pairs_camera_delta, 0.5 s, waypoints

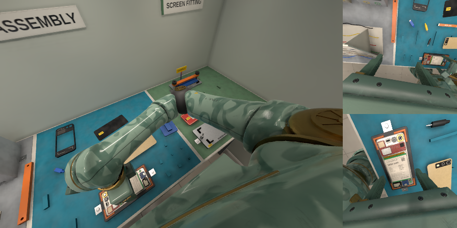R -146 232 390, 0 63 78, -54 -66 53, 80. L -429 162 183, 0 62 78, 90 -34 27, 88. Base. Camera 1328, 0 -63 -78

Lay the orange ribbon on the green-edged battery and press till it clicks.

R: position x=+67 y=-113 z=-5 rotation rx=+0.1 ry=+8.9 rz=+10.8 | L: position x=+58 y=-34 z=+115 rotation rx=+0.2 ry=+19.6 rz=+24.4 grip=-34 | base forward=+0 left=+0 turn_left=+0.0
